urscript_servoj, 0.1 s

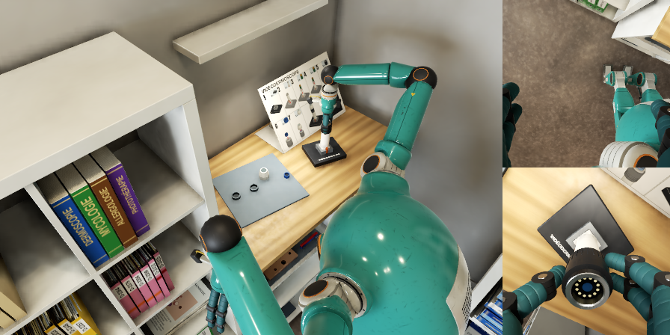R joints 70 130 -52 109 119 -79 81, 357 -513 153, -1 0 -100, 25 -97 0, 37, tips 0 -27 145, 12 26 147, -12 27 147. L joints 73 137 -8 118 -34 106 -55, 265 339 345, 1 -1 -100, 0 -100 1, 126, tips 0 75 145, 12 -74 147, -12 -74 147. Torso joints 381. Base. Camera 11 621 1120, 38 -59 -71, -87 -48 -6
servoj([1.2239, 2.2614, -0.9091, 1.9031, 2.0794, -1.3756, 1.4204]) # right
rq_move(181) # right
set_thumb([0.000, -0.027, 0.145]) # right
set_index([0.012, 0.026, 0.147]) # right
set_middle([-0.012, 0.027, 0.147]) # right
servoj([1.2658, 2.3954, -0.1325, 2.0516, -0.6021, 1.8464, -0.9665]) # left
rq_move(0) # left
set_thumb([0.000, 0.075, 0.145]) # left
set_index([0.012, -0.074, 0.147]) # left
set_middle([-0.012, -0.074, 0.147]) # left
set_torso([0.381])
set_base([0.000, 0.000, 0.0000])

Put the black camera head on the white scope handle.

servoj([1.1665, 2.2740, -0.8794, 1.8949, 2.1043, -1.3499, 1.7756]) # right
rq_move(211) # right
set_thumb([0.000, -0.024, 0.145]) # right
set_index([0.012, 0.024, 0.146]) # right
set_middle([-0.012, 0.024, 0.147]) # right
servoj([1.2638, 2.3956, -0.1306, 2.0512, -0.6017, 1.8460, -0.9662]) # left
set_base([0.000, 0.000, -0.0003])
